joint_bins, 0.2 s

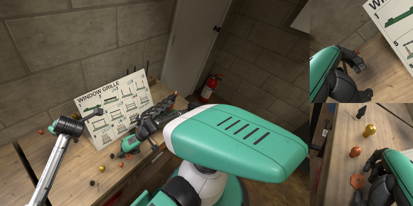R joints 70 35 -71 127 57 -68 17, 380 52 8, -2 1 -100, 39 92 0, 25, tips 16 19 106, 16 75 108, 6 43 74, -10 40 66, -22 39 60. L joints 127 69 -91 119 79 -79 50, 523 235 213, 1 -2 -100, -100 1 -1, 39, tips 15 -20 124, 24 -74 126, 7 -74 125, -10 -40 66, -21 -39 59. Torso joints 158. Base. Camera 98 321 815, 41 -57 -71, -71 -69 15

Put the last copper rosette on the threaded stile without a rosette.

126 128 126 127 125 130 128 66 128 128 128 128 128 128 128 128 128 128 128 128 128 128 128 128 128 128 128 128 128 128 105 128 128 128 128 128 128 128 128 128 128 128 128 128 128 128 128 128 128 128
